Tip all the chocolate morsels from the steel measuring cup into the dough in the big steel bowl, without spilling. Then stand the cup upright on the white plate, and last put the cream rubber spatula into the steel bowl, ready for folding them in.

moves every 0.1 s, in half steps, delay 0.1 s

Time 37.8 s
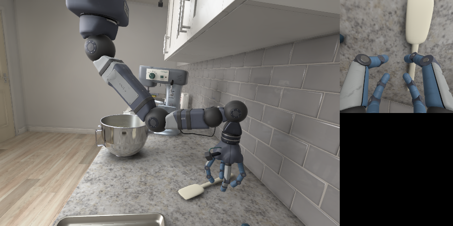C513 R555587383500600501521499598054t500465646i535500647m500535647r465500647e493541401

hold
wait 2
R500502500
hold
R500502500e497490501
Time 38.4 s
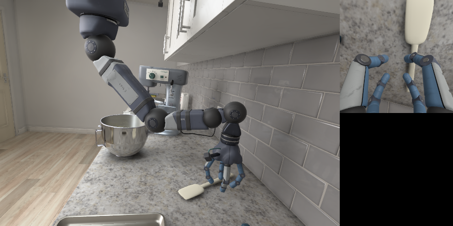C513 R554587383500600501521499598054t500465646i535500647m500535647r465500647e492542402

Re495480502
Re495474502
Re495474502
Re495470502
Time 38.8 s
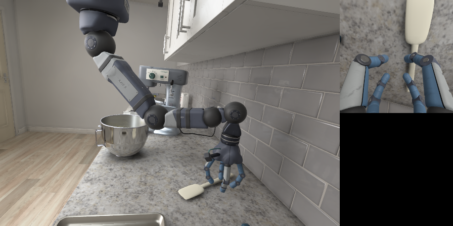C513 R554587383500600501521499598054t500465646i535500647m500535647r465500647e492538402

Re495468502
Re495468502
R500500500e497472501
Re497478501
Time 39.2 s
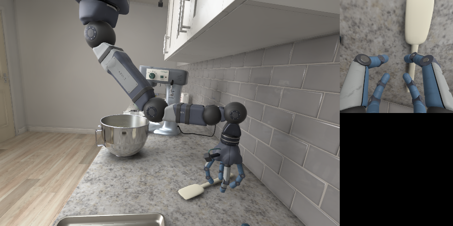C513 R554588383500600501521499598054t500465646i535500647m500535647r465500647e491531402

R500498500
Re498492499
hold
hold
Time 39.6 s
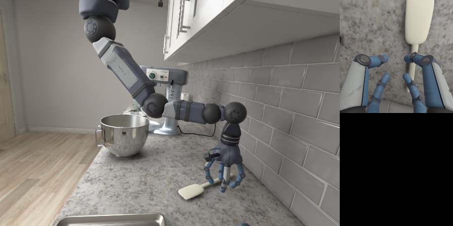C513 R554587383500600501521499598054t500465646i535500647m500535647r465500647e490528403

hold
hold
R491500512t500502500i498500500m500498500r502500500
R481500525497500501500t500503499i495500498m500494498r505500498
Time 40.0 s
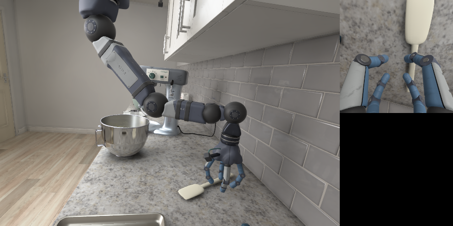C513 R554587383500600501521499598054t500465646i535500647m500535647r465500647e490528403

R473502535t500501500i499500500m500499500r502500500
R471502536500500500500t500501500
R475508531
R484516519
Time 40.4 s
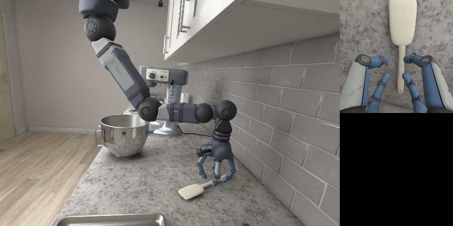C513 R548588390500600500521500598050t500467646i533500647m500533647r467500647e485533406

R492526510
R497532503
R499526502
R502516501
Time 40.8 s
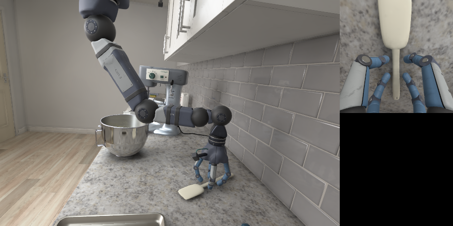C513 R547594392500600500520500598050t500467646i533500647m500533647r467500647e482535408

R500508500
hold
R498508499r499500500
hold
Rt500501500i498500500m500499500r501500500
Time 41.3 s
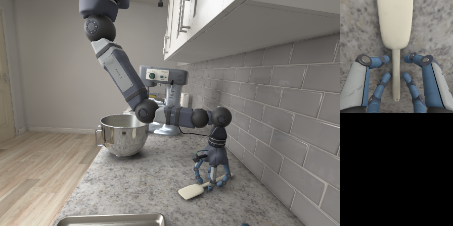C513 R547594393500600500520500598050t500467646i534500647m500533646r468500646e482535408

Rt500504500i495500500m500495500r504500500
hold
Rt500504500i495500500r504500500
Rt500504500i495500500m500495500r504500500
Rt500504500i495500500r504500500
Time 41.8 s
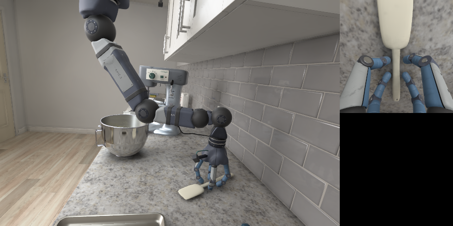C513 R547594393500600500520500598042t500471646i531500646m500530646r471500646e482535408

Rt500504500m500496500r504500500
Rt500504500i495500500m500496500r504500500
Rt500504500m500496500r504500500
Rt500504500i496500500m500496500r504500500
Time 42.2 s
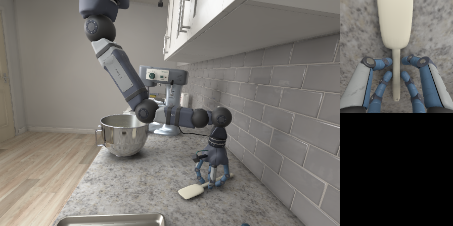C513 R547594393500600500520500598034t500476646i527500646m500526646r475500646e482535408

Rt500504500i496500500m500496500r504500500
Rt500499500i495500500m499501500r504500500
Rt500501499i498500499m499498499r502500499
Rt500506498i492500497m499492497r508500497
Rt500510496i487500494m500486494r513500494
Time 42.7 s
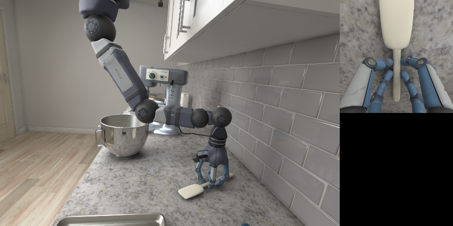C513 R547594392500600500520500598030t500478646i523500646m500524646r478500646e482535408

Rt500510495i485500493m500484493r515500493
Ri486499494
Rt500508496m499487494r512501494
R497502501i488498495m499488495
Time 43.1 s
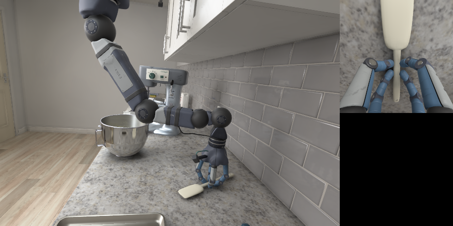C513 R547595392500600500520500598023t500481645i520501645m501520645r481499645e482535408

R497492501
R498478499
R503464499
R504454500499500497500
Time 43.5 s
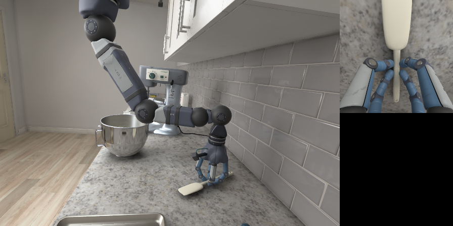C513 R547592392500600500521500598021t500482645i519501645m501519644r482499644e482536408

R514442508499502493500i490498495m498491496r510502495
R528432517499506491500t500507497i492497496r509502496
R541422527499508487500m496492497
R546418536498508484500
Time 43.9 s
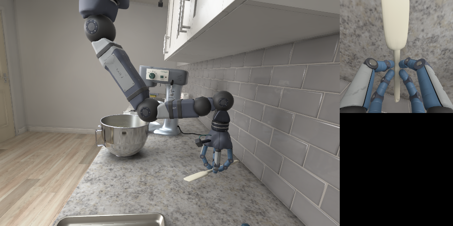C513 R550580394505600499523500597019t500483644i518501644m502518644r483499644e484534409

R542426536498506482500m496492496
R536440529499502480500i492496496
R522458520500500485500
R515472512500500489500
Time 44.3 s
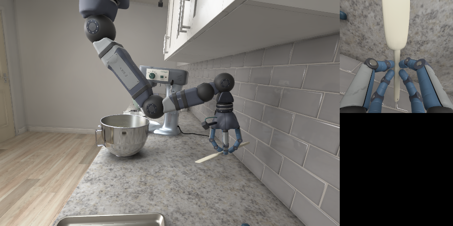C513 R560564401518598497526498596019t500483644i518501644m502518644r483500644e488531412

R509486506
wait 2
Ri492495496m495492496
hold
B500495500
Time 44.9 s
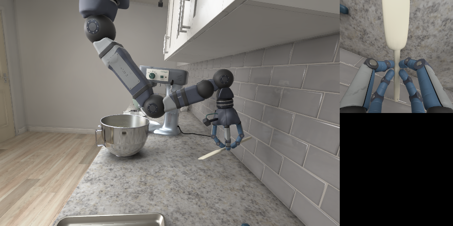C513 R562561403523597497526497596018t500483644i517501644m501517644r483500644e489531412

B500487500
B500477500
B501468499
B501459499
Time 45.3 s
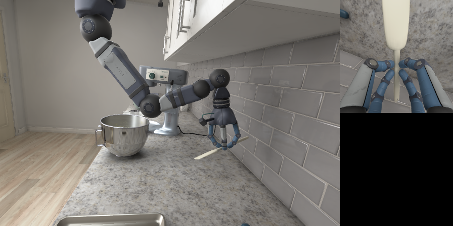C513 R557561402522597497526497596018t500483644i517501644m501517644r483500644e484531412

Rt500507497i492494496m494492496 B500451499
B500445500
B500440499
B501436499
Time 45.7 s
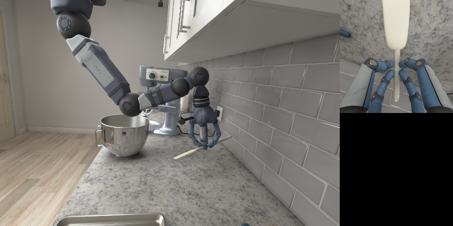C513 R540561400522597497527497596018t500483645i517501644m501517644r483499644e464531410

B501432499
B500431499
Ri493493496m494492496 B500431499
B500432499
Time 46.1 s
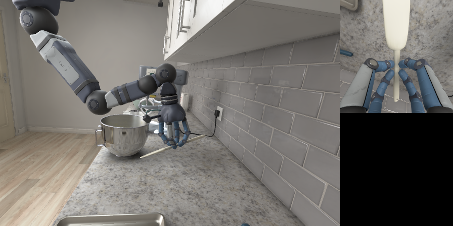C513 R507561396522597497527497596018t500483645i517501644m501517644r483499644e435531406

B501435499
B501439499
B501444500
Rt500508496i493492496m493493496 B500450500
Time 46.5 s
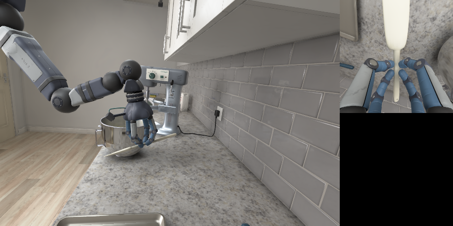C513 R479561393522597497527497596018t500483645i517501644m501517644r483499644e406531403

B500458499
B500466499
B500474500
B500483500
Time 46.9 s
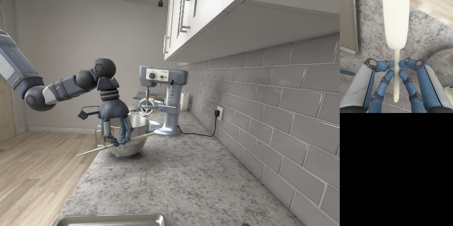C513 R460561391522597497527497596018t500483645i517500644m501517644r483499644e387531402

hold
hold
hold
hold
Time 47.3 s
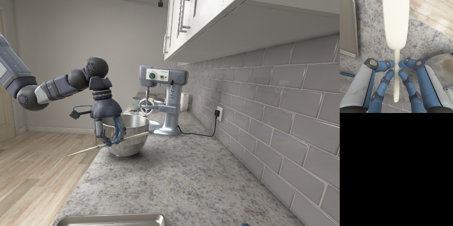C513 R456561391523597497527497596018t500483645i517500644m501517644r483499644e383531401

hold
R508486512501500498500
R519470527500500494500
R531454542502498490500
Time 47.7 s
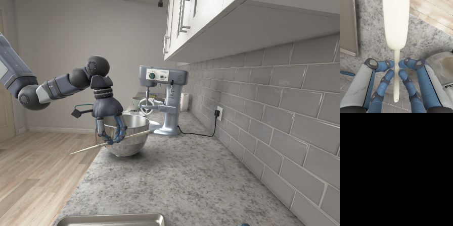C513 R457559393524597497527496596018t500483645i517500644m501517644r483499644e383530402

R534444555503498488500
R540432572505502487500
R541428585507504488500
R536430598511508489500
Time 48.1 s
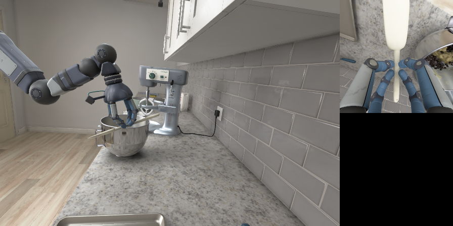C513 R465546406532595499527492596018t500483645i517500644m501517644r483499644e389526407

R527440605514512491500t500509495m492493496
R512456610516516491500
R497472611518518492500
R485488597517516494500
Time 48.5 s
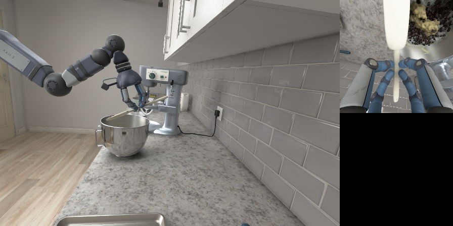C513 R470534429539592505536480591018t500483644i517500644m500517644r483499644e394519417

R480500576517512496500
R481504553512508496500
R486504535508506497500
R493502517
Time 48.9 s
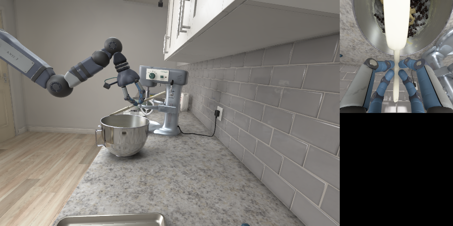C513 R466534445543590511543469585018t500484644i517500644m500517644r483499644e391521425

hold
hold
R502514501501498498500
R501530503502498494500
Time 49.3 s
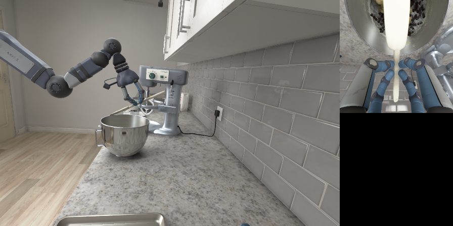C513 R466534446544589512543468585018t500484644i517500644m500517644r483499644e390522426

R500546504503500493500
R502554505503500493500
R503558503502498494500
R501554503502500494500
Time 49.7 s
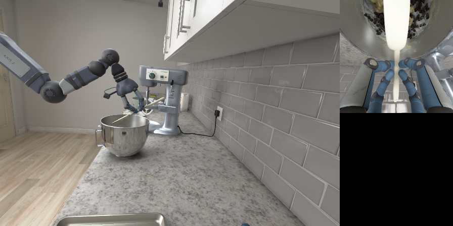C513 R467544447548587513541465584018t500484644i517500644m500517644r483499644e385528425

R502548501
R500544500499500497500
R500538500
R498534499
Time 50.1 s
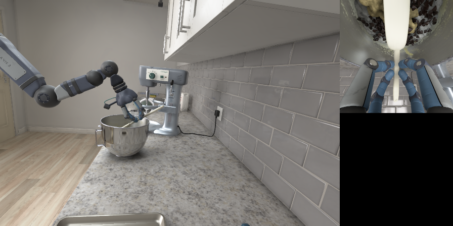C513 R467555447550586514540464584018t500484644i517500644m500517644r483499644e379533423

R498526499
R496520499
hold
R500504500
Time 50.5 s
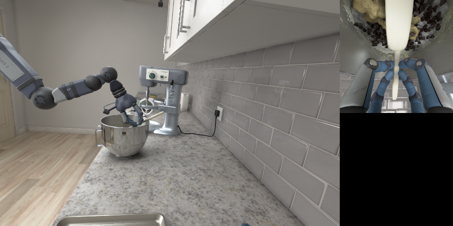C513 R467560447550585514540463584017t500484644i517501644m500517644r483499644e377535422

hold
hold
hold
Ri494492497m494493496r509503496
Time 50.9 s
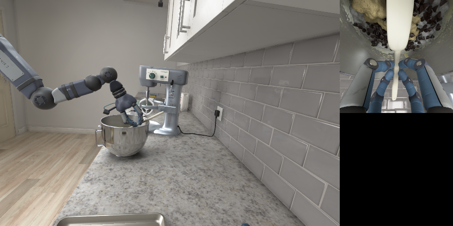C513 R467560447550585514540463584017t500484644i517501644m499517644r483499644e377535422

Rt500505498i497497499m497496498r506502498
Rt500501500i499499500m499499500r501500500
Rt500499500i501500500m500501500r499500500
hold
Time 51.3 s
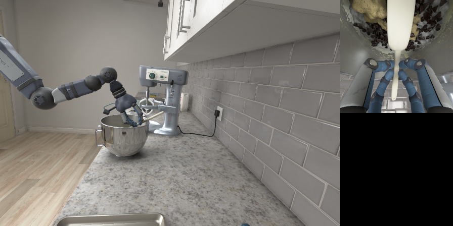C513 R467560447550585514540463584019t500483645i517502644m500518644r482498645e377535422

Rt500500499i502499500m500501500r500501499
Rt500499499m499502500r499501499
Rt500496499i505498500m499505500r496501499
Rt500489501i512498502m499512501r490502501
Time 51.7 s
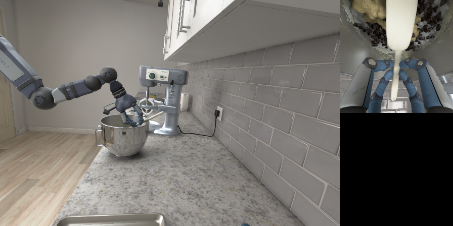C513 R467560447550585514540463584022t500481644i518502643m500519644r480498644e377535422

Rt500487502i517497503m500515502r486502502
Rt500492502m500509502r488502502
Ri504500501r495501501
Rm501500501r500500501
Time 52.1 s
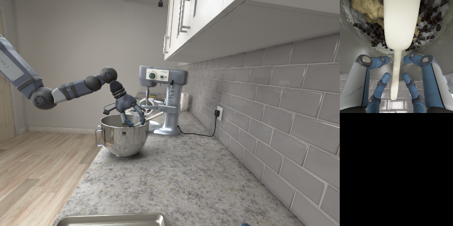C513 R467560447550586514540463584047t500469646i533499646m499532646r467500646e377535422

R496494499
R488480497
R481462494501500498500
R475446492501500496500
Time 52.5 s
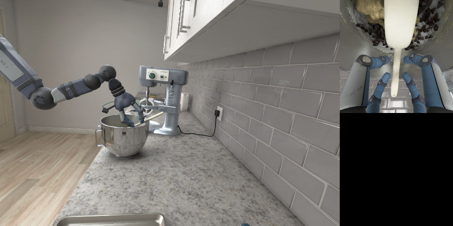C513 R465557446550585514540463584047t500468646i532500646m500532647r468500647e377535422

R469434492504500491500
R465424490504500484500i500500501
R463422490507500477500t500499500
R461426489510500470500
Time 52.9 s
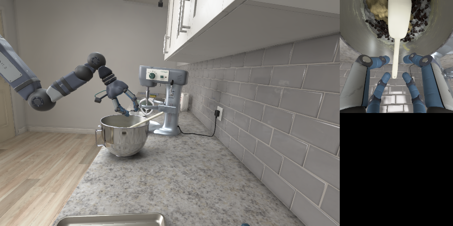C513 R458542445558580516536457583047t500468646i532500647m500532647r468500647e375536422

R459434488509500467500
R465450490508500469500
R475466492508500475500
R481480494505500483500
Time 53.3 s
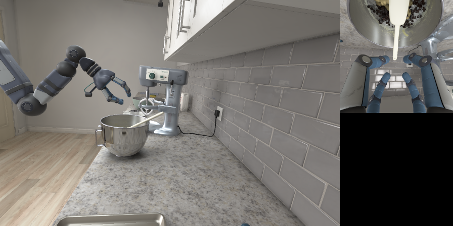C513 R451529443575563521524445580048t500468646i532500647m500532647r468500647e366542420

R488488497503500488500
hold
hold
hold
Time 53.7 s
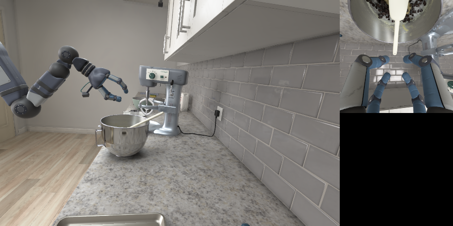C513 R449526442579557522520442579048t500468646i532500647m500532647r468500647e361544418

hold
hold
hold
hold
R502502501
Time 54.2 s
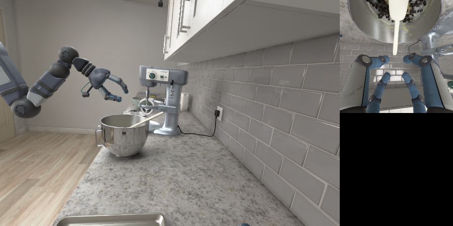C513 R449526442579557522520442579048t500468646i532500647m500532647r468500647e361544418

hold
hold
hold
hold
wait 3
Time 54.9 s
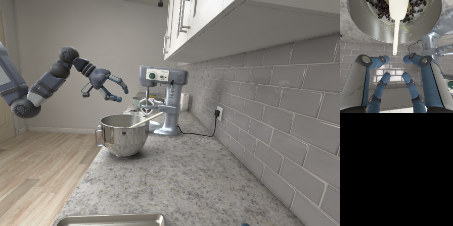C513 R449527442579557522520442579048t500468646i532500647m500532647r468500647e361544418

hold
hold
hold
hold
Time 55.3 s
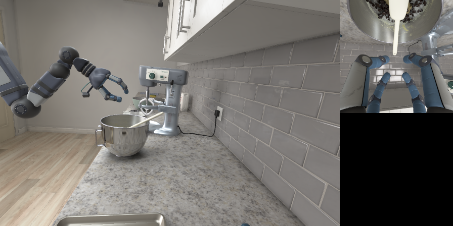C513 R449527442579557522520442579048t500468646i532500647m500532647r468500647e361544418

hold
hold
hold
hold
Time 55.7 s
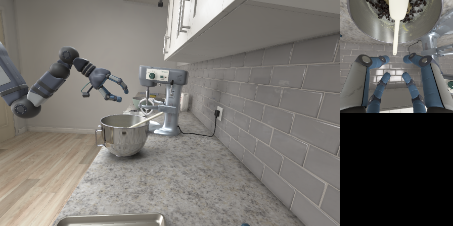C513 R449526442579557522520442579048t500468646i532500647m500532647r468500647e361544418

hold
hold
hold
hold
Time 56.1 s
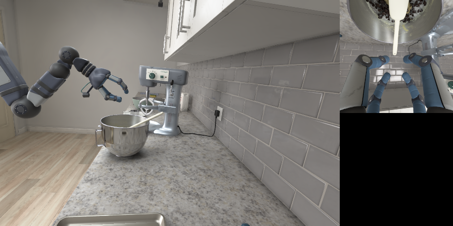C513 R449526442579557522520442579048t500468646i532500647m500532647r468500647e361544418

done
